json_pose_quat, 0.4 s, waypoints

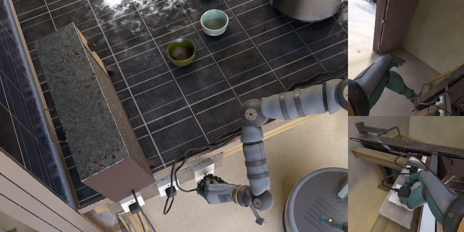R 400 -384 687, -34 -76 -55, 93 -37 -6, 28, tips 16 25 124, 22 68 125, 6 67 125, -10 43 56, -22 42 51. L 430 -19 1057, 47 -73 -49, -86 -51 -6, 96, tips 15 12 123, 21 -106 124, 4 -106 125, -13 -107 122, -28 -104 102. Camera 745 -59 2016, -29 -39 -88, -71 70 -8
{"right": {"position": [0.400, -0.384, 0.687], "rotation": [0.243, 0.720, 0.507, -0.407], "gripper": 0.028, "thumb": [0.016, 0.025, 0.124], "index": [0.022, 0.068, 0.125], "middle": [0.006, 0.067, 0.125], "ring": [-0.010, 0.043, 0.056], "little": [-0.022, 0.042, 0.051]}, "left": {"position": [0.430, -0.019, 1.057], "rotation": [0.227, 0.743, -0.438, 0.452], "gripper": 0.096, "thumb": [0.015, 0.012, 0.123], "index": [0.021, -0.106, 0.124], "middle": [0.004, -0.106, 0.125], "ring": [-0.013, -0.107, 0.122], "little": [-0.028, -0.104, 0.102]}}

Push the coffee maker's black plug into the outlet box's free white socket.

{"right": {"position": [0.400, -0.389, 0.686], "rotation": [0.240, 0.720, 0.509, -0.407], "gripper": 0.012, "thumb": [0.017, 0.065, 0.107], "index": [0.021, 0.046, 0.118], "middle": [0.005, 0.048, 0.117], "ring": [-0.011, 0.042, 0.056], "little": [-0.021, 0.041, 0.051]}, "left": {"position": [0.430, -0.018, 1.057]}}
